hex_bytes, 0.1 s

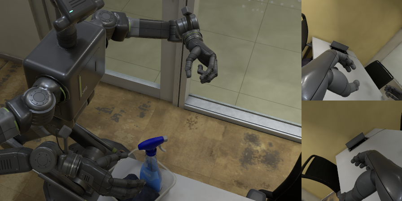R -54 832 494, 83 36 42, 47 -4 -88, 84, tips 15 -3 124, 21 96 126, 4 96 125, -12 97 122, -27 94 107. L 132 764 776, -41 23 -88, -89 10 44, 29, tips 16 -27 123, 23 -70 125, 6 -72 124, -10 -40 64, -21 -39 58. Camera 1939, 0 75 66, 100 0 0

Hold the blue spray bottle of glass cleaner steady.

7677B987B8857D17C31F28008008008008008008008008008008008008008008007A97D78647257BB8308FE800800800800800800800800800800800800800800800
